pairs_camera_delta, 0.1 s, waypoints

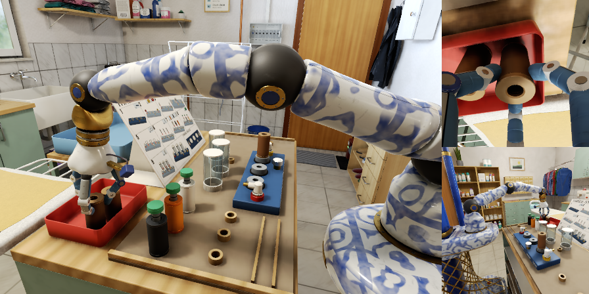R -282 122 571, -18 90 39, -80 9 -59, 34, tips 0 -25 146, 22 12 145, -21 12 145. Base. Camera 422, 2 -93 -37

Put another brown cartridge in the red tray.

position x=+0 y=+17 z=+7 rotation rx=-0.5 ry=-0.3 rz=+0.3 grip=-14 thumb thumb_x=+0 thumb_y=+19 thumb_z=-9 index index_x=-25 index_y=-11 index_z=-13 middle middle_x=+23 middle_y=-14 middle_z=-13 | base forward=+0 left=+0 turn_left=+0.0
